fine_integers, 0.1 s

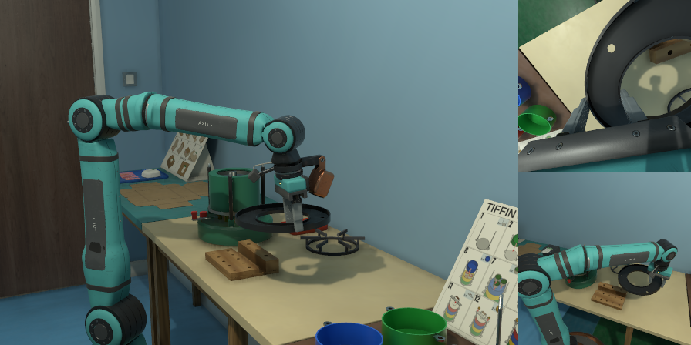R 284 -502 188, 9 -6 -99, 47 88 -1, 55. Camera -799 -1504 614, 68 71 -20, 72 -70 -2
28392,-50183,18781,7396,29515,-563,5459

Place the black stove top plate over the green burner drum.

31573,-44778,22100,6488,29629,-403,4500
